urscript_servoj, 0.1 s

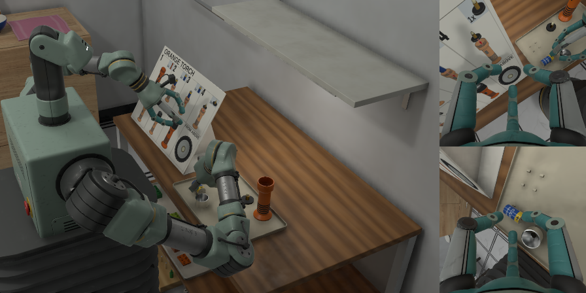R joints 49 12 -59 104 -150 93 -36, 454 118 62, 10 60 -79, -12 -78 -61, 38, tips 0 -27 146, 23 13 146, -23 13 146. L joints 47 77 -41 139 -137 79 -58, 446 290 195, 61 -27 -75, -18 -96 21, 43, tips 0 30 147, 26 -15 146, -26 -15 147. Torso joints 308. Base. Camera -176 -1074 1079, 42 72 -55, 88 -48 3
servoj([0.8639, 0.2055, -1.0252, 1.8164, -2.6146, 1.6228, -0.6291]) # right
rq_move(187) # right
set_thumb([0.000, -0.027, 0.146]) # right
set_index([0.023, 0.013, 0.146]) # right
set_middle([-0.023, 0.013, 0.146]) # right
servoj([0.8183, 1.3447, -0.7110, 2.4275, -2.3870, 1.3711, -1.0069]) # left
rq_move(177) # left
set_thumb([0.000, 0.030, 0.147]) # left
set_index([0.026, -0.015, 0.146]) # left
set_middle([-0.026, -0.015, 0.147]) # left
set_torso([0.308])
set_base([0.000, 0.000, 0.0000])

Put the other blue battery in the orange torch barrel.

servoj([0.8443, 0.1973, -1.0265, 1.8010, -2.6275, 1.5989, -0.6275]) # right
rq_move(186) # right
set_thumb([0.000, -0.028, 0.146]) # right
set_index([0.024, 0.013, 0.146]) # right
set_middle([-0.024, 0.014, 0.146]) # right
set_thumb([0.000, 0.029, 0.147]) # left
set_index([0.025, -0.015, 0.146]) # left
set_middle([-0.026, -0.016, 0.147]) # left
set_base([0.000, 0.000, -0.0001])
